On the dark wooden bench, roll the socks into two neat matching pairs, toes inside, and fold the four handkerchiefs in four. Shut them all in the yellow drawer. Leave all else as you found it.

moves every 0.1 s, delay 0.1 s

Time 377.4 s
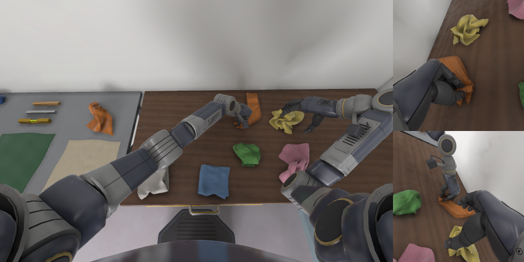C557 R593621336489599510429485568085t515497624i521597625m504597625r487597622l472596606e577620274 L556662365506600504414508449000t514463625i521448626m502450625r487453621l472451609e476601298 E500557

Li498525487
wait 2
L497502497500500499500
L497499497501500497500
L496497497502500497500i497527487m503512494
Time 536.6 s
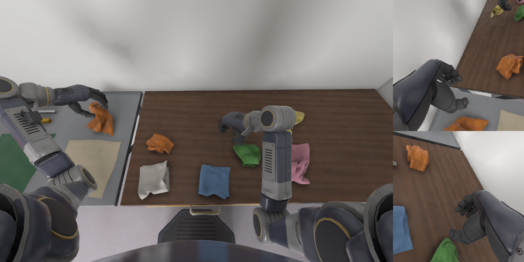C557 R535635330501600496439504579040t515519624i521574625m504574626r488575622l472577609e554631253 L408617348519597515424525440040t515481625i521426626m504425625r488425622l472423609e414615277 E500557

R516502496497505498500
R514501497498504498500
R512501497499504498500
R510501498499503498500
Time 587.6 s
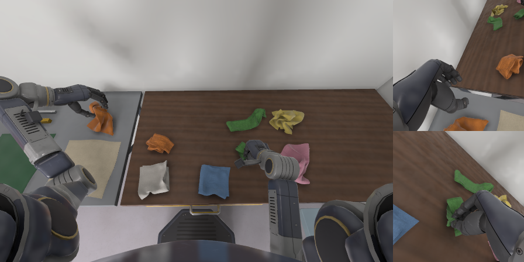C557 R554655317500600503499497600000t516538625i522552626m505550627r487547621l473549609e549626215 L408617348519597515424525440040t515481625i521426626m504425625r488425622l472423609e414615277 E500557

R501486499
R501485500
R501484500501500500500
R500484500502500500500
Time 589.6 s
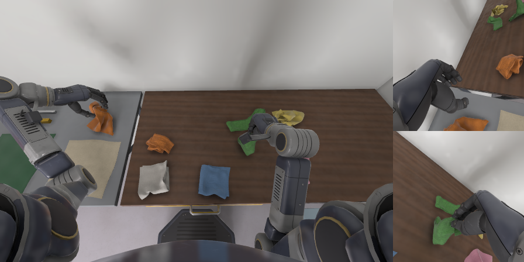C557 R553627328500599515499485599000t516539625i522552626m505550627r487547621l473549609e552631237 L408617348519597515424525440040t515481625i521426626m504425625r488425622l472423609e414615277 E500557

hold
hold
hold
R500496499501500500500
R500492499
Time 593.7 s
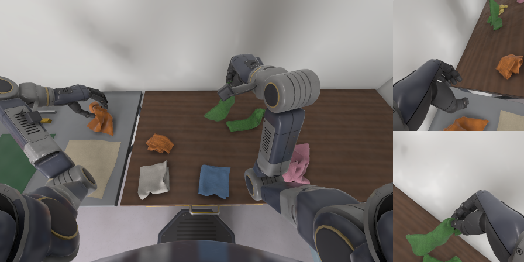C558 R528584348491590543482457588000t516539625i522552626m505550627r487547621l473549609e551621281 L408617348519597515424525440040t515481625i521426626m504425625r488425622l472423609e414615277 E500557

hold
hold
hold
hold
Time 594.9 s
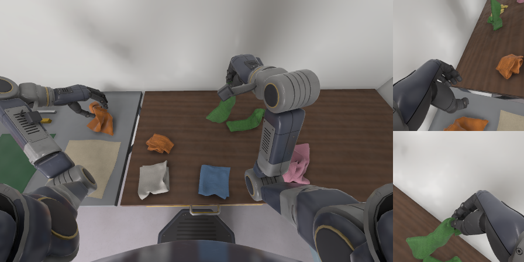C558 R528584348491590543482457588000t516539625i522552626m505550627r487547621l473549609e551621281 L408617348519597515424525440040t515481625i521426626m504425625r488425622l472423609e414615277 E500557

hold
hold
hold
hold
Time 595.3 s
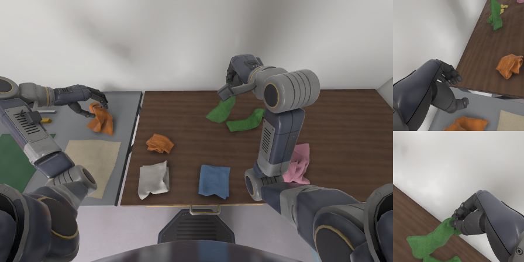C558 R528584348491590543482457588000t516539625i522552626m505550627r487547621l473549609e551621281 L408617348519597515424525440040t515481625i521426626m504425625r488425622l472423609e414615277 E500557

hold
hold
hold
hold
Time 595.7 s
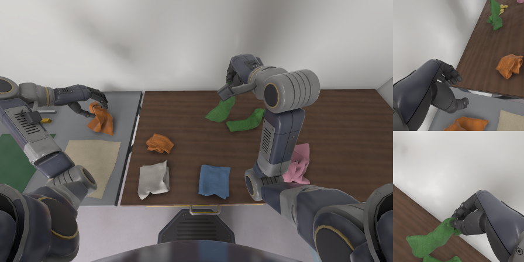C558 R528584348491590543482457588000t516539625i522552626m505550627r487547621l473549609e551621281 L408617348519597515424525440040t515481625i521426626m504425625r488425622l472423609e414615277 E500557

hold
hold
hold
hold
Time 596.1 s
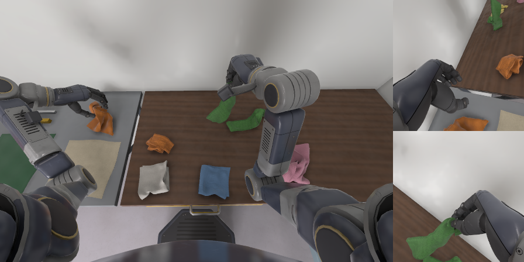C558 R528584348491590543482457588000t516539625i522552626m505550627r487547621l473549609e551621281 L408617348519597515424525440040t515481625i521426626m504425625r488425622l472423609e414615277 E500557

hold
hold
hold
R502500499500501500500
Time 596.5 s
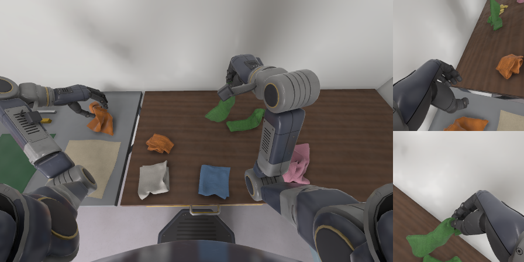C558 R528584348491590543482457588000t516539625i522552626m505550627r487547621l473549609e551621281 L408617348519597515424525440040t515481625i521426626m504425625r488425622l472423609e414615277 E500557

R503501500500503500500
R503502500500504500500
R503502499500504501500
R503502499500504501500
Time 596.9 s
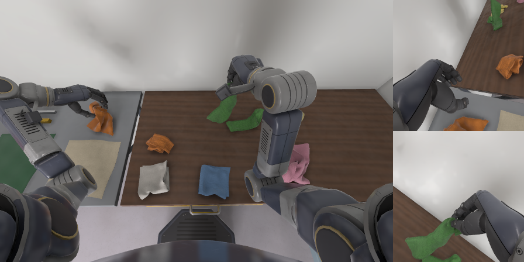C558 R529585349493590543487457589000t516539625i522552626m505550627r487547621l473549609e551622280 L408617348519597515424525440040t515481625i521426626m504425625r488425622l472423609e414615277 E500557

R504502500500504500500
R504503500500505500500
R504504500500506500500
R504504500500507500500
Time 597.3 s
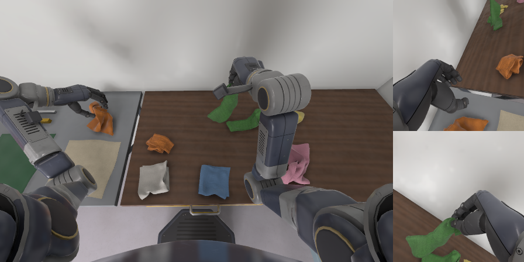C558 R531586349496590543494457590000t516539625i522552626m505550627r487547621l473549609e550623278 L408617348519597515424525440040t515481625i521426626m504425625r488425622l472423609e414615277 E500557

R505504501500507500500
R506504501499507500500
R506504501499508500500
R506505501500509500500
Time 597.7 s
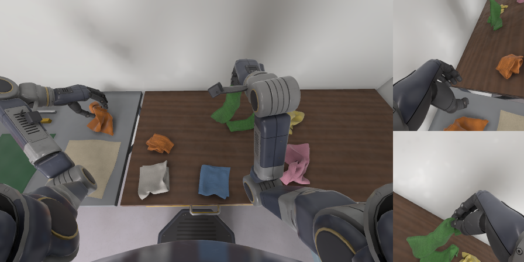C557 R533588350501591542504458591000t516539625i522552626m505550627r487547621l473549609e550623277 L408617348519597515424525440040t515481625i521426626m504425625r488425622l472423609e414615277 E500557

R507506501500509500500
R507506501499509500500
R507506501499510500500
R507505501500510500500
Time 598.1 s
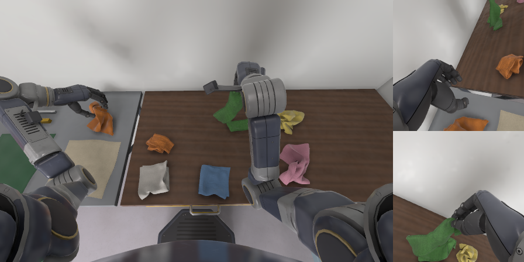C557 R536591351507591541517459589000t516539625i522552626m505550627r487547621l473549609e549624276 L408617348519597515424525440040t515481625i521426626m504425625r488425622l472423609e414615277 E500557

R507505501500509500500
R506506501499509500500
R506506501499509500500
R506505501500509500500
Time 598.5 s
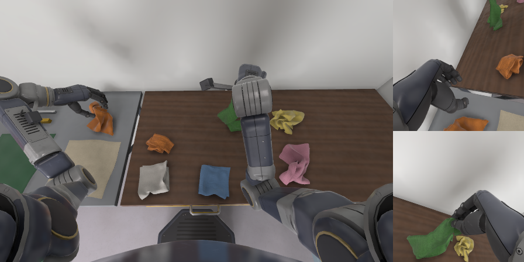C558 R538594352513591538530459586000t516539625i522552626m505550627r487547621l473549609e548624276 L408617348519597515424525440040t515481625i521426626m504425625r488425622l472423609e414615277 E500557

R507504501500509500500
R506504501500508500500
R505504501500507500500
R505504500499506500500
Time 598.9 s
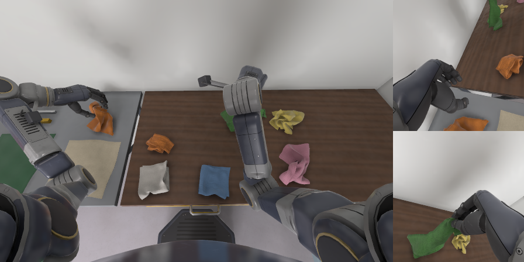C558 R541596352518591537540459582000t516539625i522552626m505550627r487547621l473549609e547624276 L408617348519597515424525440040t515481625i521426626m504425625r488425622l472423609e414615277 E500557

R505504500499506500500
R505503501500506501500
R504502501500505501500
R504502500500504500500
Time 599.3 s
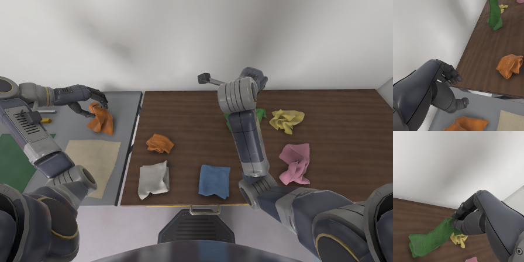C558 R543598353520592534547461579000t516539625i522552626m505550627r487547621l473549609e547623276 L408617348519597515424525440040t515481625i521426626m504425625r488425622l472423609e414615277 E500557

R503502499500504500500
R503502499500504500500
R503502500500503500500
hold
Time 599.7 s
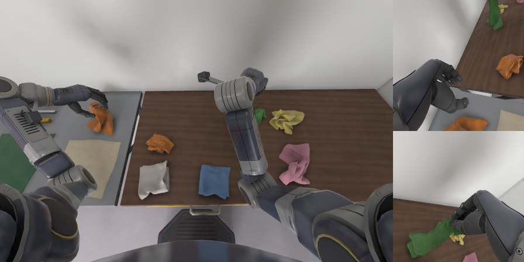C558 R544599353522592533551461576000t516539625i522552626m505550627r487547621l473549609e547623276 L408617348519597515424525440040t515481625i521426626m504425625r488425622l472423609e414615277 E500557

hold
hold
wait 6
R502501498
R502503497499501500500
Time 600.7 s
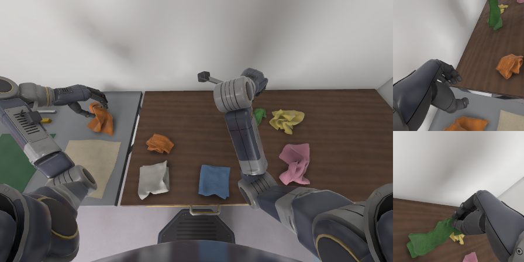C558 R544599353522592533552461576000t516539625i522552626m505550627r487547621l473549609e547624276 L408617348520597515424525440040t515481625i521426626m504425625r488425622l472423609e414615277 E500557

R501503497
R501503497
R502504497500500501500
R502504497
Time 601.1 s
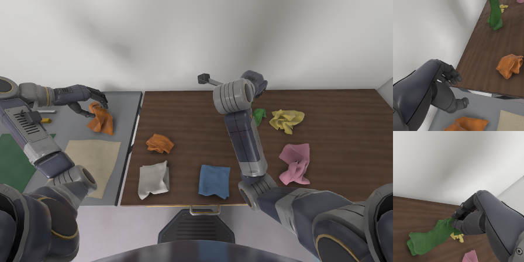C558 R544601352522592532552462576000t516539625i522552626m505550627r487547621l473549609e547624275 L408617348520597515424525440040t515481625i521426626m504425625r488425622l472423609e414615277 E500557

R502505496499501501500
R502505496
R503505497499500501500
R504505498499500501500
